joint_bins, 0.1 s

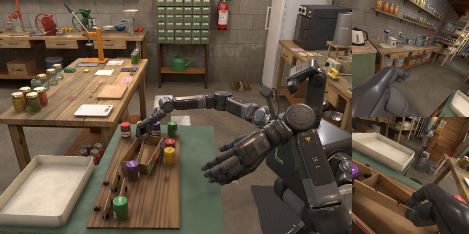R joints 36 83 -30 84 83 -49 24, 503 -566 94, 15 22 -96, 93 -37 6, 0, tips 15 41 124, 23 54 125, 6 54 126, -10 43 56, -22 42 51. L joints 96 41 -37 119 54 -109 113, 482 171 446, 57 -57 -59, -73 -68 -5, 96, tips 15 12 123, 21 -106 124, 4 -106 125, -13 -107 122, -28 -104 102. Torso joints 260. Base. Camera 789 739 871, -30 -85 -43, -94 33 0

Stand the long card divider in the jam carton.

126 126 127 127 127 131 128 0 128 128 128 128 128 128 128 128 128 128 128 128 128 128 128 128 128 128 128 128 128 128 255 128 128 128 128 128 128 128 128 128 128 128 128 128 128 128 128 128 128 128
